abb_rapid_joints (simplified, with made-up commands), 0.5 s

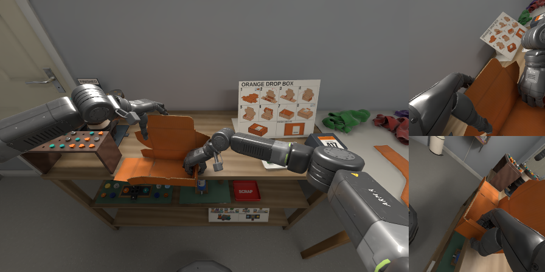R joints 71 20 -89 79 93 -48 -36, 471 38 829, 0 0 -100, 6 100 0, 19, tips 16 33 123, 20 65 125, 4 69 125, -12 75 122, -28 68 109. L joints 85 57 -79 109 68 -48 26, 536 179 1038, 20 -13 -97, -83 51 -24, 96, tips 16 12 123, 21 -106 124, 4 -106 126, -12 -107 122, -28 -105 102. Torso joints 312. Base. Head 0 42. Camera 89 2 1408, 72 0 -69, 0 -100 0
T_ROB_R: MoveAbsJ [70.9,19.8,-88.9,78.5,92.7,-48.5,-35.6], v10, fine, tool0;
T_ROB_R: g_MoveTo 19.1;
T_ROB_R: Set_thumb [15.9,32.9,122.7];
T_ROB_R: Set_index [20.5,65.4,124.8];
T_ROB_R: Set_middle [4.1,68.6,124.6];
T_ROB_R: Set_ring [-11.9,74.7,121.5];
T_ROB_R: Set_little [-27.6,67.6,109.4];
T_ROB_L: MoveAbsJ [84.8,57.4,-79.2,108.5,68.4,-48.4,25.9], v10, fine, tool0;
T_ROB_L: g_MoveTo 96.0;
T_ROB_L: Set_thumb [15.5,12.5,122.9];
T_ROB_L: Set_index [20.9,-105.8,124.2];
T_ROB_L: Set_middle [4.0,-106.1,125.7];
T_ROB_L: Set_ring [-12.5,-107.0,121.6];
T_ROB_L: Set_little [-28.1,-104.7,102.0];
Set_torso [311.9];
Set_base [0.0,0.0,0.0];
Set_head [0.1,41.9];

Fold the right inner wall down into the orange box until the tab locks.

T_ROB_R: MoveAbsJ [68.8,22.9,-86.6,80.4,94.8,-46.5,-39.5], v30, fine, tool0;
T_ROB_R: g_MoveTo 0.0;
T_ROB_R: Set_thumb [15.7,44.7,119.8];
T_ROB_R: Set_index [20.6,54.7,122.3];
T_ROB_R: Set_middle [4.1,62.2,123.7];
T_ROB_R: Set_ring [-11.9,71.6,121.5];
T_ROB_R: Set_little [-27.6,64.0,109.4];
T_ROB_L: Set_thumb [15.6,12.5,122.9];
T_ROB_L: Set_index [21.0,-105.4,124.5];
T_ROB_L: Set_little [-28.1,-104.8,102.2];
Set_base [0.0,0.1,0.0];
